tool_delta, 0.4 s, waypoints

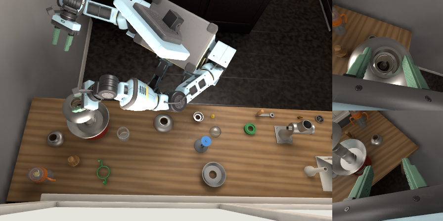R -405 854 630, -37 67 -65, -87 0 49, 55. L -304 873 357, -74 67 -5, -8 -2 100, 58. Base. Camera 2013, 8 93 36, 100 -9 0

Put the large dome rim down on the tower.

R500500500 L440497555500500500485 B500500500
